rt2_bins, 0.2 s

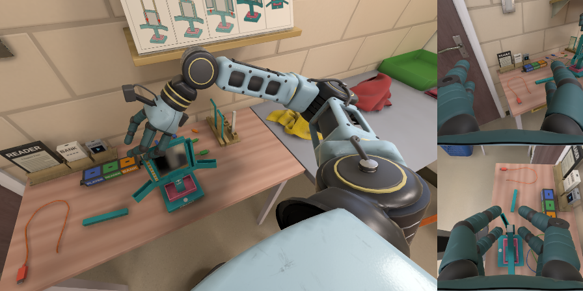R 428 -71 279, 16 71 -69, 98 -21 1, 23, tips 19 -19 131, 19 19 131, -19 20 131, -19 -20 131. L 336 425 294, 84 -54 -7, -54 -83 -16, 112, tips 19 66 131, 19 -66 131, -19 -66 131, -19 66 131. Base. Head -39 50. Camera 112 -48 593, 50 -41 -76, -63 -78 0

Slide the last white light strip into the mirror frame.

0 129 114 138 127 129 110 195 128 126 128 128 130 128 128 129 128 128 127 128 128 128 128 128 128 128 0 128 128 128 128 128 128 128 128 128 128 128 128 128 128 128 128 128
